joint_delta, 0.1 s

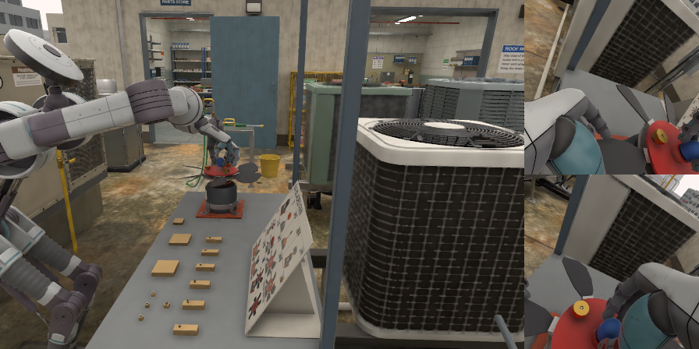R joints 138 13 -102 101 68 -87 106, 725 139 232, 0 2 -100, 96 -28 0, 24, tips 22 35 153, 34 79 154, 9 79 154. L joints 126 69 -106 93 142 -46 21, 741 299 183, -30 -83 -47, -92 13 36, 46, tips 22 -13 153, 21 -101 155, 8 -56 79. Torso joints 377. Base. Camera 752 -1294 637, 10 94 -31, 99 -10 2

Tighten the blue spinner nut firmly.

R496422497400596339736485t501512497i499495498m500496498 L499499500499501500499485t500490500i501509500m500501501 B500500500
